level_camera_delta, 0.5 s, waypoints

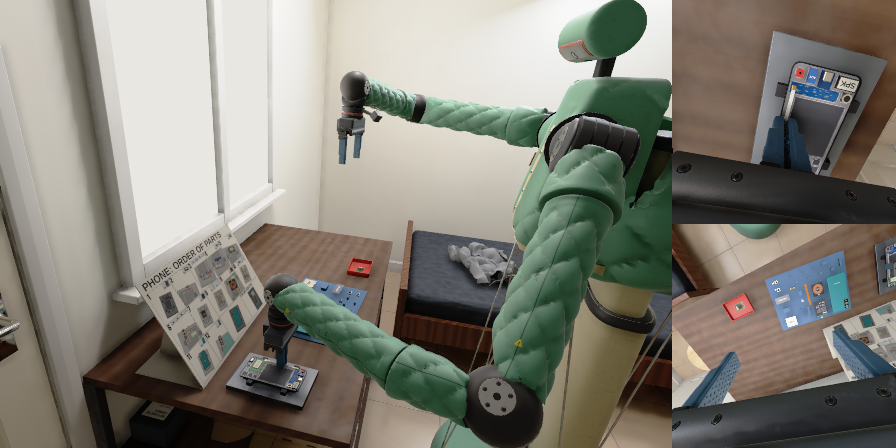R 57 216 1156, 0 100 0, -41 0 -91, 110. L -98 678 754, 0 100 0, -27 0 -96, 3. Camera 720, 2 36 93, 100 -6 0

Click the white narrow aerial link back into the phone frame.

R500500500 L500496500500500500510
